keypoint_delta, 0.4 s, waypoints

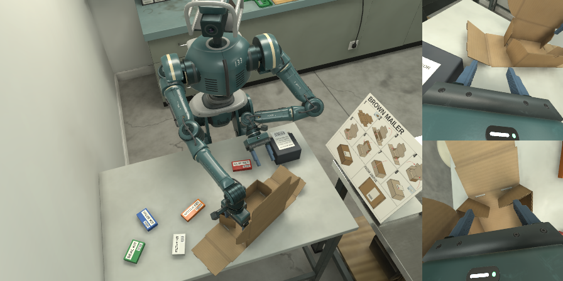R 6 1197 596, 0 100 -2, -66 1 76, 87. L 154 1216 905, 34 51 -79, -89 -10 -45, 65. Base. Camera 1284, -6 76 65, 100 8 0

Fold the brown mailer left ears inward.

R498512500502501499497499506 L477522481564499508541504557 B500500500
